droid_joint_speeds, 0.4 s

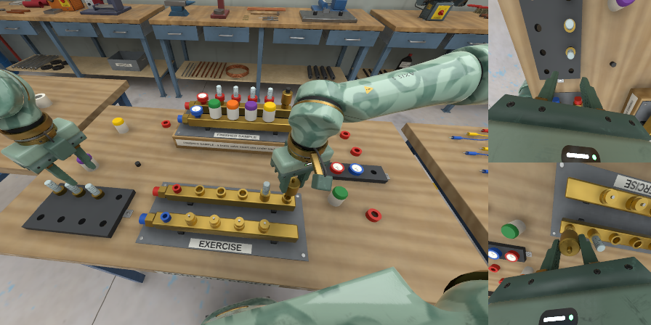R joints 111 50 -110 133 -116 92 -131, 349 -190 1005, 0 -1 -100, -9 100 -1, 35. L joints 95 54 -89 97 125 -111 -46, 497 306 1021, 0 1 -100, 82 -57 -1, 43. Torso joints 350. Base. Head -14 50. Camera 137 -18 1382, 62 -15 -77, -24 -97 0

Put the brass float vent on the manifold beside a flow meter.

[0.00, 0.00, 0.00, 0.00, 0.00, 0.00, 0.00, 0.77, -0.18, 0.04, -0.06, -0.17, -0.25, 0.29, 0.43, 0.61, 0.000, 0.000, 0.000, 0.000, 0.00, 0.00]
